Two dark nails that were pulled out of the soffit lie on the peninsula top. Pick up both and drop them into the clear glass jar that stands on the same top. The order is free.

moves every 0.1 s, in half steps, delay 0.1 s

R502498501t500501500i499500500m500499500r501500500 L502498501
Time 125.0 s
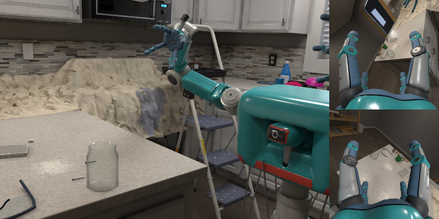C513 R502507527458529414418528549126t500427623i572500623m500572623r428500623e521540627 L594504441404508527527497596126t500573623i573500623m500427623r427500623e699539399

R497502498t500509500i491500500m500491500r509500500
R492510491501502498500t500512500i488500500m500488500r512500500
R483526482503504492500t500511500i489500500m500489500r511500500
R475540474504506488500t500508499i490500499m500490499r510500499
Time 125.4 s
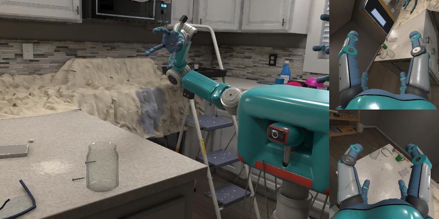C513 R500509526458530414419529550112t500437624i562500624m500562624r438500624e522540627 L594504441404508527527497596126t500573623i573500623m500427623r427500623e699540399

R468546473504510488500t500506500i490500500m500490500r510500500e496490492
R466546472505512486500t500505500i489500500m500489500r511500500e467512470
R467548468506510485500t500505500i488500500m500488500r512500500
R466550465506512485500t500507500i489500500m500489500r511500500
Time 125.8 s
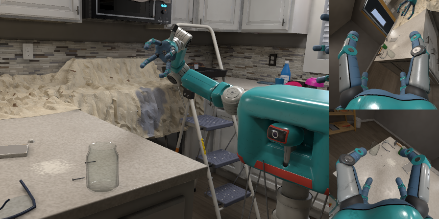C513 R493520519455538419426535557092t500445623i551500623m500551623r449500623e520538625 L594504441404508527527497596126t500573623i573500623m500427623r427500623e699540399

R465552466508516483500t500508500i489500500m500489500r511500500
R464554465509518482500t500508500i488500500m500488500r512500500
R462556464508520483500t500508500i488500500m500488500r512500500
R462556464508522483500t500509500i488500500m500487500r513500500
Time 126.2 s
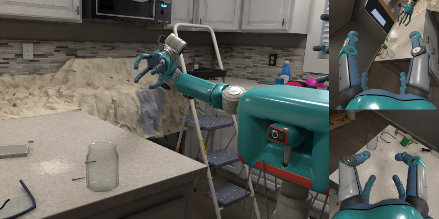C513 R486530512452547426436540566073t500453623i539500623m500539623r461500623e511543614 L594504441404508527527497596126t500573623i573500623m500427623r427500623e699540399

R462554467506522482500t500512500i487500500m500487500r513500500
R462554467505522484500t500512500i487500500m500487500r513500500
R464556465506522485500t500512500i494500500m500494500r506500500
R462554464505522486500t500513499i494500499m500494499r506500499
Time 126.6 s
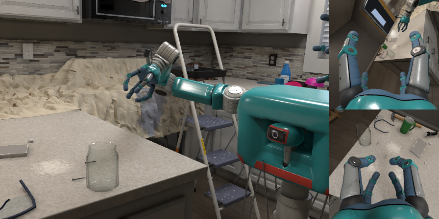C513 R477543505448557437454543577045t500466623i525500624m500525624r475500624e504548602 L594504441404508527527497596126t500573623i573500623m500427623r427500623e699540399

R461554466502522487500t500511500i497500499m500498499r502500499
R462556467502522487500t500507497i485500494m500485494r515500494
R462554467501522488500t500503500i498500500m500498500r502500500e485552436
R464552465499520492500t500506498i493500497m500493497r507500497e489572432
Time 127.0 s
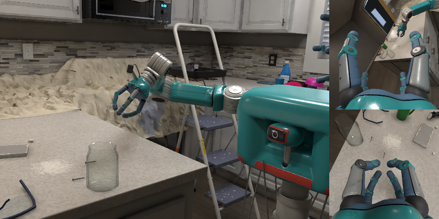C513 R468558496444566449474545586021t500480622i515500621m500515621r485500621e500554590 L594504441404508527527497596126t500573623i573500623m500427623r427500623e699540399

R464554468499518492500t500498501i505500502m500505502r495500502e495570439
R466548472496514492500t500501500i499500500m500499500r501500500e502560451
R471544476492512494500t500507497i490500495m500490495r510500495e505554464
R474542478492510497500t500500501i502500501m500502501r498500501e506544472
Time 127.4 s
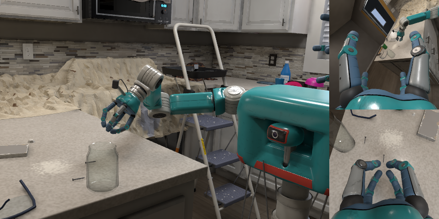C513 R461568490443569454487547587021t500481622i515500622m500515622r485500622e499568576 L594504441404508527527497596126t500573623i573500623m500427623r427500623e699539399

R479534482494506498500i505500502m500505502r495500502e507534478
R487518488497504498500t500496503i508500504m500508504e506524482
R492508494498502499500t500499501e505520486
R497504498r498500501e504516491
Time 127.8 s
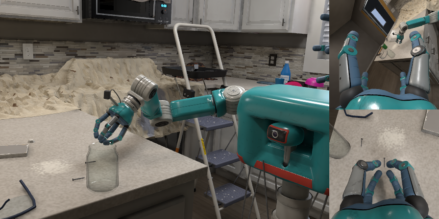C513 R456576485443568455494551586022t500481623i517500623m500517623r483500622e501575571 L594504441404508527527497596126t500573623i573500623m500427623r427500623e699539399

Re504514495
hold
hold
hold
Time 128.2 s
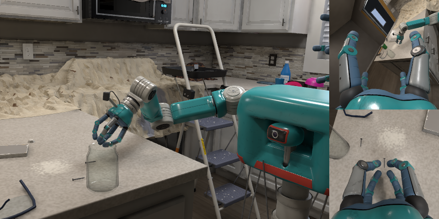C513 R455577485443568455493551586023t500482623i518500623m500518623r482500623e501578569 L594504441404508527527497596126t500573623i573500623m500427623r427500623e699540399

hold
hold
R502494501
hold
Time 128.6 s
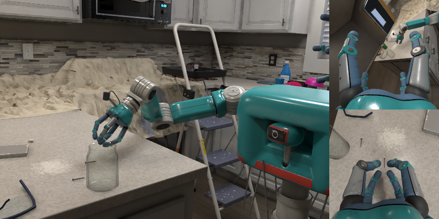C513 R455577485443568455493551586023t500482623i518500623m500518623r482500623e501578569 L594504441404508527527497596126t500573623i573500623m500427623r427500623e699540399

hold
R502496501
hold
hold
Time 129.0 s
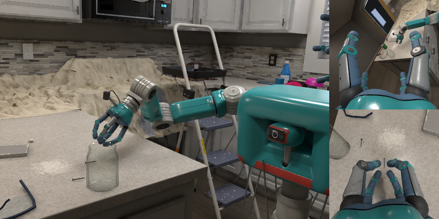C513 R455577485443568455493551586023t500482623i518500623m500518623r482500623e501578569 L594504441404508527527497596126t500573623i573500623m500427623r427500623e699540399

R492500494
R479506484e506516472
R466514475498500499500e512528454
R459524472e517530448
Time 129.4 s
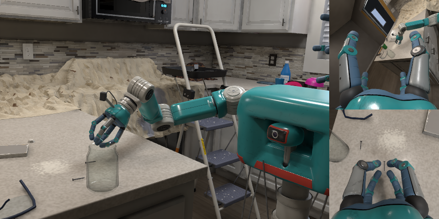C513 R452578483443568454493551585023t500482623i518500623m500518623r482500623e502579567 L594504441404508527527497596126t500573623i573500623m500427623r427500623e699540399

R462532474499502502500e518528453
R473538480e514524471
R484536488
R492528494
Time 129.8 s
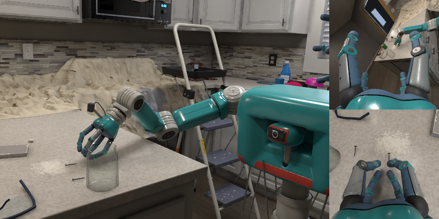C513 R445585477443568455494552585023t500482623i518500623m500518623r482500623e505585557 L594504441404508527527497596126t500573623i573500623m500427623r427500623e699539399

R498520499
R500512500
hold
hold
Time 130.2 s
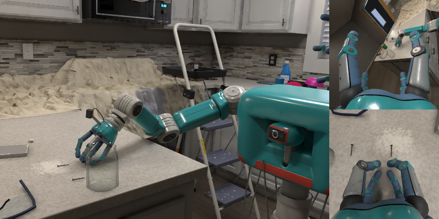C513 R444589476442568454494552585022t500482623i518500623m500517623r483500623e506587557 L594504441404508527527497596126t500573623i573500623m500427623r427500623e699539399

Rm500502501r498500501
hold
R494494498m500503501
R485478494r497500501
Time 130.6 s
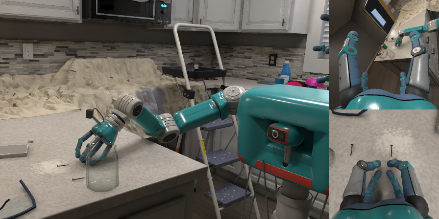C513 R444589476442568454494552585022t500482623i518500623m500517623r483500623e506587557 L594504441404508527527497596126t500573623i573500623m500427623r427500623e699540399

R468468486
R450468480501504498500m500500499r499500500 L502496501
R441484476501506498500m500499500r501500500
R439500475501506498500
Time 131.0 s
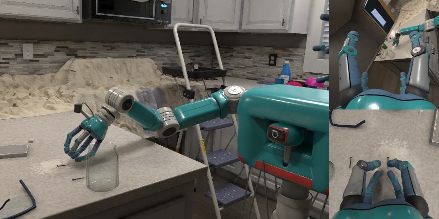C513 R435584473442569456496552586024t500482623i518500623m500519623r481500623e505579551 L594504441404508527527497596126t500573623i573500623m500427623r427500623e699539399

R452514481
R468522489
R485522496
R494514501
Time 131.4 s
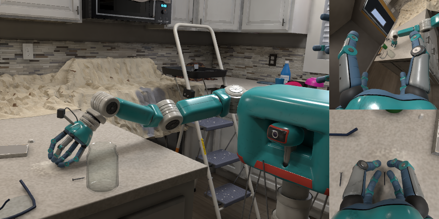C513 R426588469442570457498551586023t500482623i518500623m500518624r482500623e507570541 L594504441404508527527497596126t500573623i573500623m500427623r427500623e699539399

R500506500
Rm500501500
hold
Rm500502500r498500500
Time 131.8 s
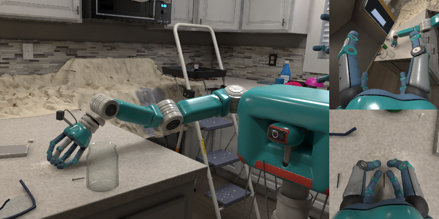C513 R426589468442569457498551586022t500482623i518500623m500517623r483500623e508570540 L594504441404508527527497596126t500573623i573500623m500427623r427500623e699539399

Rt500502500i498500500m500500501r500500501
R502504501t500505500i495500500m500496501r504500501
R503504502t500505500
Rt500506500i494500500m500495500r505500500
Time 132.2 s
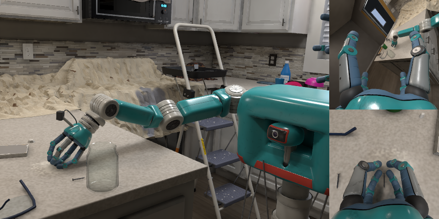C513 R426589468442569457498551586019t500484623i516500623m500516623r484500623e508570540 L594504441404508527527497596126t500573623i573500623m500427623r427500623e699539399

Rt500505500i494500500m500495500r505500500
Rt500505500i494500500m500495500r505500500
Rt500506500i494500500m500495500r505500500
Rt500506500i494500500m500494500r506500500
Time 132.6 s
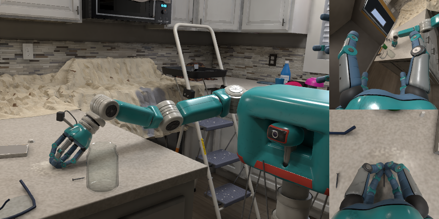C513 R426590469442569457498551586005t500491624i509500624m500510624r491500624e508571540 L594504441404508527527497596126t500573623i573500623m500427623r427500623e699539399

Rt500506499i494500499m500494499r506500499
Rt500505498i493500497m500493497r507500497
Rt500507496i490500495m500491495r509500495
Rm500492496
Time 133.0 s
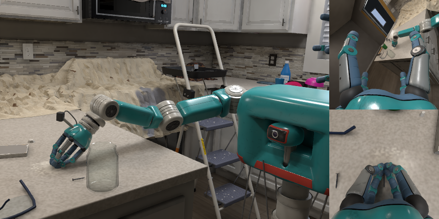C513 R426590469442569457498551586001t500493625i508500625m500507624r492500625e508571540 L594504441404508527527497596126t500573623i573500623m500427623r427500623e699539399

Rr508500496
hold
R503500502t500506497
R505504504i491500495r507500496
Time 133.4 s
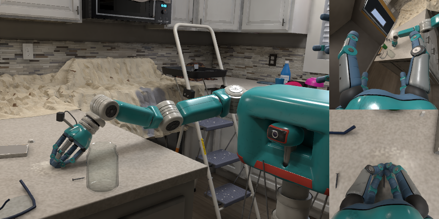C513 R426590469442569457498551586000t500493624i507500625m500506624r493500624e508571540 L594504441404508527527497596126t500573623i573500623m500427623r427500623e699539399

R508504509m500494496
R512504511
R516504515t500505497i492500496
R521502516501502498500r506500497
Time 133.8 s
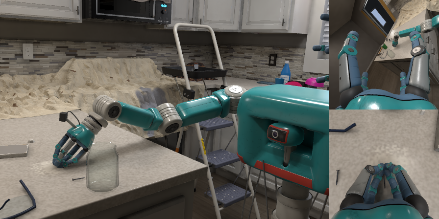C513 R428590470442569457498552586000t500493624i507500625m500506623r494500624e507574543 L594504441404508527527497596126t500573623i573500623m500427623r427500623e699539399

R524502518m500495497
R527502520502500497500r505500497
R529502522t500505497e495522534
R527502520m500495497
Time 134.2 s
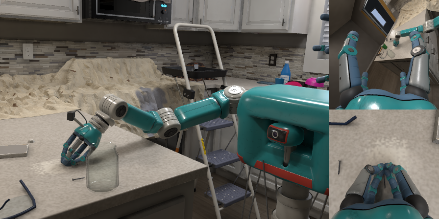C513 R433590474442570458499551586000t500493624i507500625m500507623r494500623e506579548 L594504441404508527527497596126t500573623i573500623m500427623r427500623e699539399

R527502520r505500497
R527502520501500498500i493500496
R524502518m500496497r504500497
R521502516t500504497
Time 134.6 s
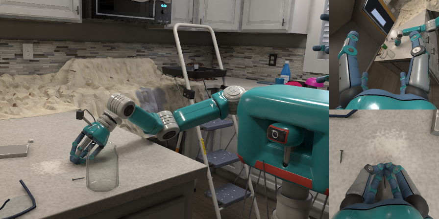C513 R438591477442570458499551586000t500493624i507500625m500506623r494500623e506584554 L594504441404508527527497596126t500573623i573500623m500427623r427500623e699539399

R513502512501500498500
Rm500496498
Rr504500498
Rm500497498
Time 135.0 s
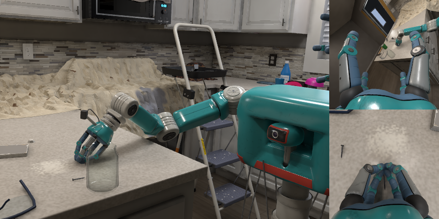C513 R441591479443570458499550586000t500493623i507500624m500507622r494500622e506586556 L594504441404508527527497596126t500573623i573500623m500427623r427500623e699539399

hold
Rr503500498
Rt500504498i494500496
hold
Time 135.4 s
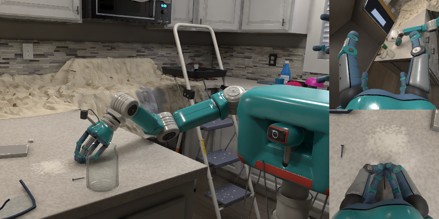C513 R441591479443571458499550586001t500493623i507500624m500507622r493500622e506585556 L594504441404508527527497596126t500573623i573500623m500427623r427500623e699539399

hold
Rm500497498
Rt500503498r503500498
hold
Rt500498500i501500500m500505501r495500501
Rt500501500i499500500m500503501r497500501
Rt500501500i498500500m500503502
R503502502501500498500m500503502r497500502
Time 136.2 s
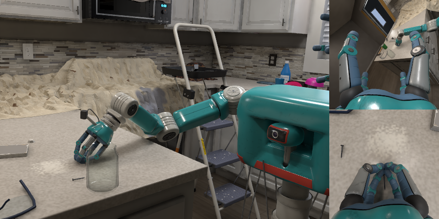C513 R441591479443571458499550586003t500492623i508500624m500508622r492500622e506585556 L594504441404508527527497596126t500573623i573500623m500427623r427500623e699539399

R510502507t500502499r497500501
R516502515501498498500i497500499m500502501r498500501
R523504520r494500501
R526504522502496497500r494500501
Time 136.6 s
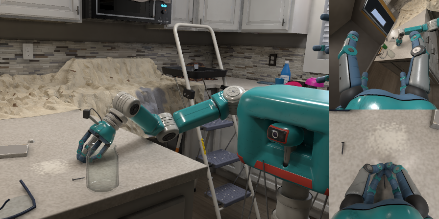C513 R442590480443571458499550587003t500492623i508500625m500508622r492500622e506586558 L594504441404508527527497596126t500573623i573500623m500427623r427500623e699539399

R529502524
R531504526502496497500r493500502
R529504524t500497500i499500499r493500502
R526502522501496498500t500500498i495500496m500502499r498500500e509524512
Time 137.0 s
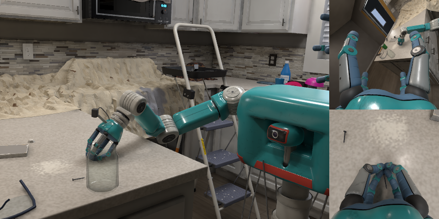C513 R448590485445572457497549587003t500492623i508500625m500508622r490500621e506590563 L594504441404508527527497596126t500573623i573500623m500427623r427500623e699539399

R521502518i494500496m500501499r499500500e510524507
R516502515501498498500t500503497i492500495m500499497r502500499
R510502510t500501499i495500498m500501500r500500501
R505500504501500498500
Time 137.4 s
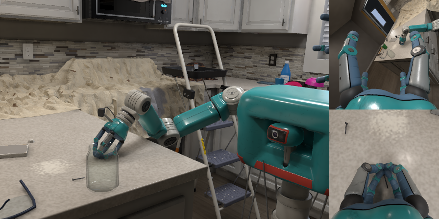C513 R453591489446572457495549587003t500492621i506500623m500508620r491500620e507594566 L594504441404508527527497596126t500573623i573500623m500427623r427500623e699539399

R502500501i496500498r499500501
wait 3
Rr500500501
Ri495500497
R496496495
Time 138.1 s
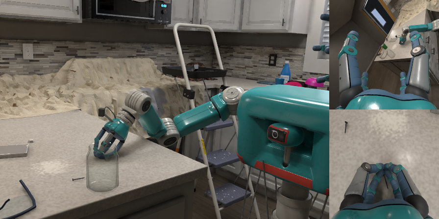C513 R453591489447573457496549587004t500491622i506500623m500509620r492500621e507594566 L594504441404508527527497596126t500573623i573500623m500427623r427500623e699539399

R485486484498498499500
R474474465494496498500
R466466445487494498500i496500498
R464468428481492496500r501500499
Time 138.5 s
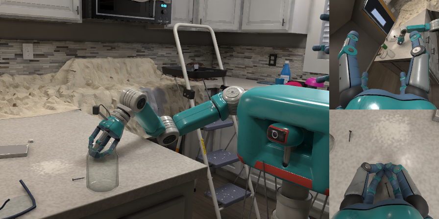C513 R449587484449572454495551586006t500491622i506500622m500510621r491500621e506591562 L594504441404508527527497596126t500573623i573500623m500427623r427500623e699539399

R465476419479490494500
R472486414479490494500
R477494413482490497500
R482504414486494499500
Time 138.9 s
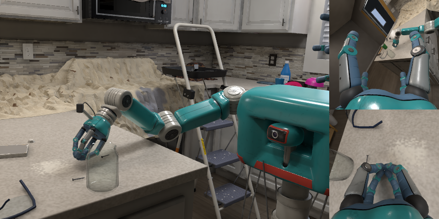C513 R442584465456567440492564577006t500491622i506500622m500510621r492500621e507582548 L594504441404508527527497596126t500573623i573500623m500427623r427500623e699539399

R488514419493498500500
R495522434
R501522456
R502520477
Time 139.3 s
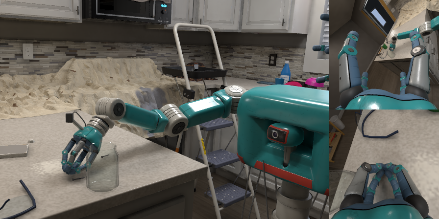C513 R440588448458564436490567574006t500491622i506500622m500510621r492500621e511572534 L594504441404508527527497596126t500573623i573500623m500427623r427500623e699539399

R503514490
R504508495
hold
hold
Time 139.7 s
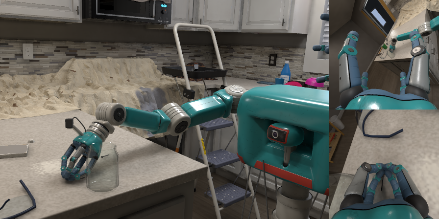C513 R441590446457564436490567573005t500491622i506500622m500509621r492500621e513571531 L594504441404508527527497596126t500573623i573500623m500427623r427500623e699539399

hold
hold
hold
hold
hold
hold
hold
hold
hold
hold
hold
hold
Ri495500498
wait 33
R503504500506500502500
R506504499515498504500
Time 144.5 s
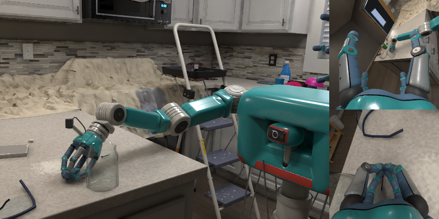C513 R441590446457564436490567574004t500491622i505500623m500509621r492500621e513571531 L594504441404508527527497596126t500573623i573500623m500427623r427500623e699539399

R506504499515498504500
R504504501510500500500
R506504505
R510502507502500497500
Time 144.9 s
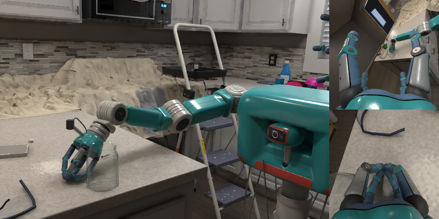C513 R441590446456568441487560579005t500491622i505500623m500509621r492500621e514567528 L594504441404508527527497596126t500573623i573500623m500427623r427500623e699539399

R510502510
R513502512502500497500
R518502516504500495500
R523502520504500495500
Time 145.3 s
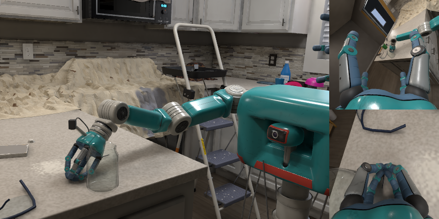C513 R443590447457570442488559580004t500491622i505500623m500509621r492500621e514570530 L594504441404508527527497596126t500573623i573500623m500427623r427500623e699539399

R526502522502500497500e490534530
R528502523
R531502526
R530502527
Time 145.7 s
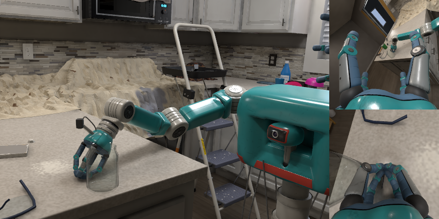C513 R449590451459571444489558581005t500491622i505500623m500509621r492500621e512577536 L594504441404508527527497596126t500573623i573500623m500427623r427500623e699539399

R528502526
R529502524
R526502522
R521500518
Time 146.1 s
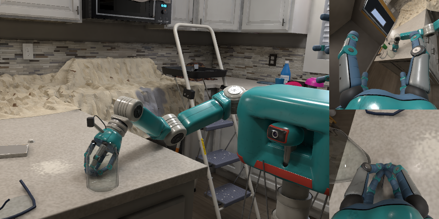C513 R455590456459571444489557581004t500491622i505500623m500509621r492500621e511584541 L594504441404508527527497596126t500573623i573500623m500427623r427500623e699539399

hold
R505502506
hold
hold
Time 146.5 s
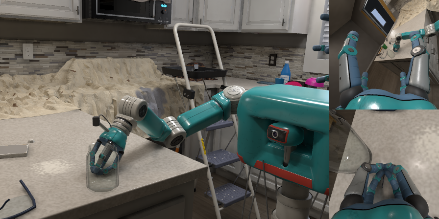C513 R457590458459571444489557581005t500491622i505500623m500509621r492500621e511587543 L594504441404508527527497596126t500573623i573500623m500427623r427500623e699539399

hold
hold
hold
hold
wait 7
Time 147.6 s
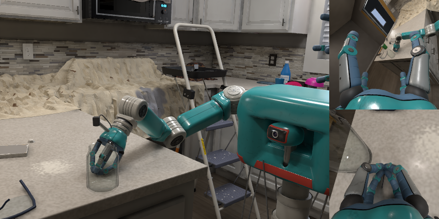C513 R457590458459572444489557581004t500491622i505500623m500509621r492500621e511587543 L594504441404508527527497596126t500573623i573500623m500427623r427500623e699539399

hold
hold
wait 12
R508500509
R516500515
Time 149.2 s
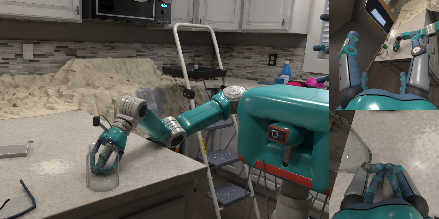C513 R457590458459572444489557581004t500491622i505500623m500509621r492500621e511587543 L594504441404508527527497596126t500573623i573500623m500427623r427500623e699539399

R524500521501500498500
R532500524
R535502526
R536500529501500498500
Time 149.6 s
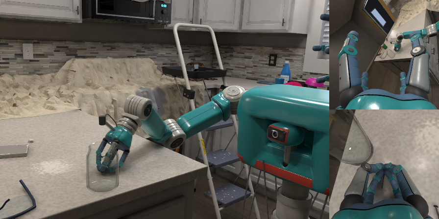C513 R462590462459572444489557581005t500491622i505500623m500509621r492500621e511591547 L594504441404508527527497596126t500573623i573500623m500427623r427500623e699539399

R536500529
R537500528e512532511
R537500528501500498500e514530508
R534500528
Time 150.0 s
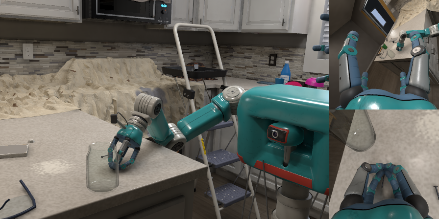C513 R468590467459572444489557582005t500491622i505500623m500509621r492500621e513596550 L594504441404508527527497596126t500573623i573500623m500427623r427500623e699539399

R529500524
R526500519501500498500
R519500514
R511498508
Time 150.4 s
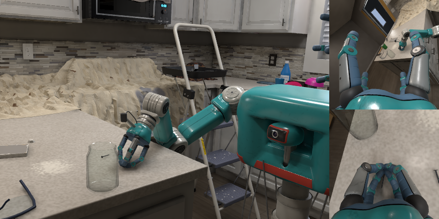C513 R475591472460573445489556582005t500491622i505500623m500509621r492500621e514600553 L594504441404508527527497596126t500573623i573500623m500427623r427500623e699539399

R502486504
R498468503
R494444508508494503500
R494428518516486509500t500502499
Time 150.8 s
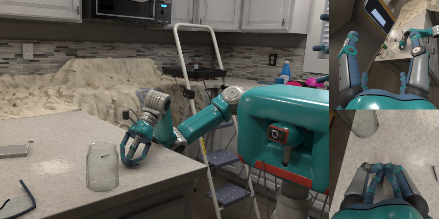C513 R476588473460573445489556582006t500491622i505500623m500510621r492500621e514599552 L594504441404508527527497596126t500573623i573500623m500427623r427500623e699539399

R496424525520482513500m500499499e464432505
R500430527520480513500e466432512
R500444520516484509500e478446506
R502458511511490506500m500499500
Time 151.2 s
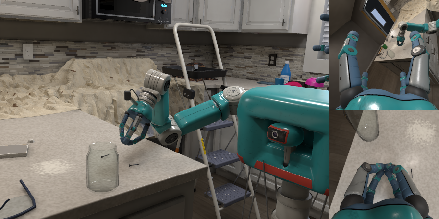C513 R475573478460577450475543587006t500491622i505500623m500510621r492500621e507585552 L594504441404508527527497596126t500573623i573500623m500427623r427500623e699539399

R502478504
hold
hold
hold
hold
